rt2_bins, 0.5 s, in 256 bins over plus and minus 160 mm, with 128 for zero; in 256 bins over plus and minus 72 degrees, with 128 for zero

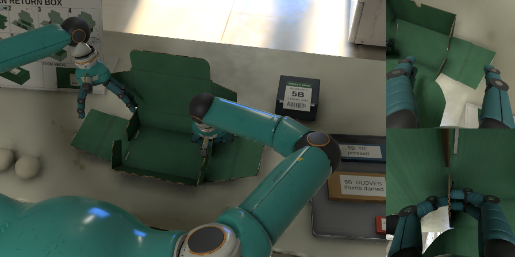R 580 -112 38, 35 1 -94, -8 100 -2, 0, tips 0 -9 128, 12 6 131, -12 5 130. L 538 171 154, -15 -21 -97, -25 95 -17, 126, tips 0 75 146, 12 -74 147, -12 -75 147. Base. Camera -245 -333 1061, 63 21 -75, 25 -97 -6

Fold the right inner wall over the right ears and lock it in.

0 128 128 128 128 128 128 255 128 128 128 128 128 128 128 128 128 131 141 107 101 175 182 0 128 128 128 128 128 128 128 128 128 128 128 128
